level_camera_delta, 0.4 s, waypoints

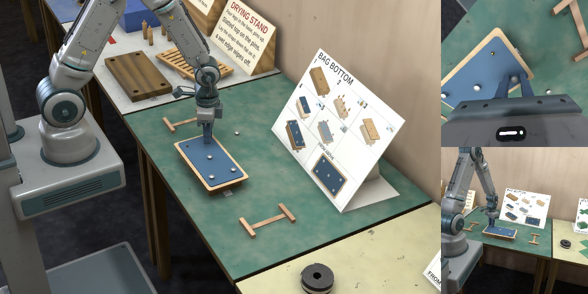R -42 1030 1413, 0 100 0, 9 0 100, 23. Base. Camera 1090, 0 60 80, 100 0 0

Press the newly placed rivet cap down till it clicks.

R500484500 B500500500
